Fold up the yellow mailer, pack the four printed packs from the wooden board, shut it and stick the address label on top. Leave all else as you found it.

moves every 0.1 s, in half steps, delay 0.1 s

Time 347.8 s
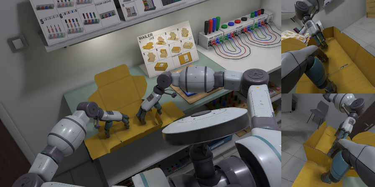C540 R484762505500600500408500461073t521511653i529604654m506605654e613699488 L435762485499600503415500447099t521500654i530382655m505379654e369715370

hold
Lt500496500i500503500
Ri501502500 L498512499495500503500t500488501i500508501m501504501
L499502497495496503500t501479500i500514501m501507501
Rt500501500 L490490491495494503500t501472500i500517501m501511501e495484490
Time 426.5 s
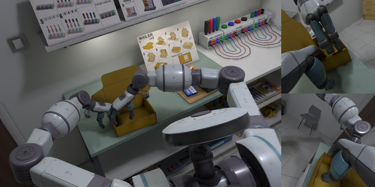C540 R446743488492600497406491468073t521512653i530605655m506604655e585695491 L423760499500600500412500452072t521488653i530396655m506396654e372687384

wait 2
R502542501
R500530500
R497514497
R495498496 L497504503
R497486497e473462498
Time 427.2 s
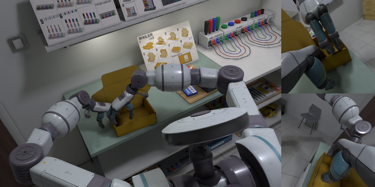C540 R446742488495600497406494468072t521512653i530603655m506604655e583694491 L423760499500600500412500452072t521488653i530396655m506396654e372687384

R498476499i499500500
R500478500i499507500
Ri499508500
hold
hold
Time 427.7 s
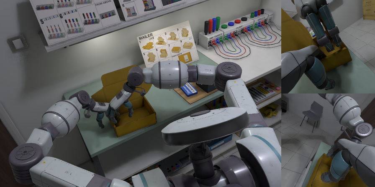C540 R445739488500600500406499467070t521512653i530600655m506605655e581688491 L423760500500600500412500452072t521488653i530396655m506396654e372687384

hold
R512500508 L501490498t500497500i500503500m500503500
R526500519500502500500 L501476496t500495500i500505500m500505500
R547500536500504500500 L501452490503502499500t500495500i500505500m500505500
R565504548500504500500e559504500 L500430481504504495500t500496500i500505500m500505500e494482471
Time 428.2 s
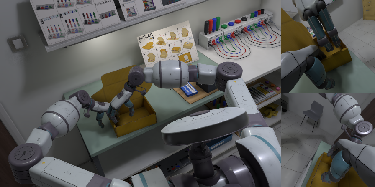C540 R447739490500600500406500467072t521512653i530604655m506605655e583689491 L423758499500600500412500452067t521486653i530398655m506398654e372687383

R571518556500504500500e561510498 L495412469506506489500t500496500i500505500m500505500e488482458
R566534558e553520498 L487408460505508485500t500496500i500505500m500505500e484488451
R548560553e536536499 L462420461505506478500t500496500i500505500m500505500e483502447
R531578548501502498500e521544498 L434440469504502474500t500496500i500505500m500505500e483514453
R514586534e506546500 L406462485501498471500t500496500i500505500m500505500e489524467
